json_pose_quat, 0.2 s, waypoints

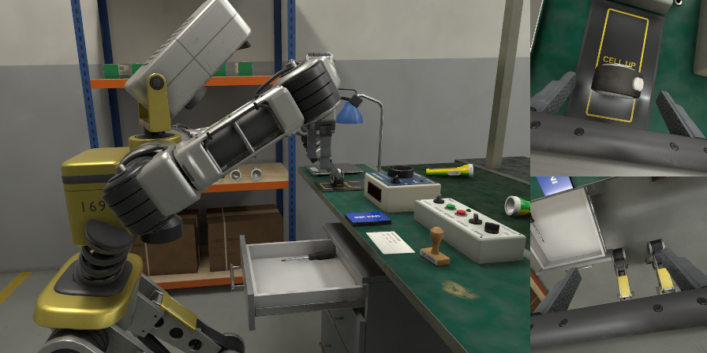R 398 66 966, 0 0 -100, 0 -100 0, 110. L 583 548 808, 57 0 -82, 0 -100 0, 110. Camera 173 -794 1150, 11 96 -25, 99 -12 -2
{"right": {"position": [0.398, 0.066, 0.966], "rotation": [0.000, -1.000, 0.000, 0.000], "gripper": 0.110}, "left": {"position": [0.583, 0.548, 0.808], "rotation": [0.000, 0.954, -0.002, 0.300], "gripper": 0.110}}

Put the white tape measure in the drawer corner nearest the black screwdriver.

{"left": {"position": [0.594, 0.548, 0.792], "rotation": [0.000, 0.954, -0.001, 0.301]}}
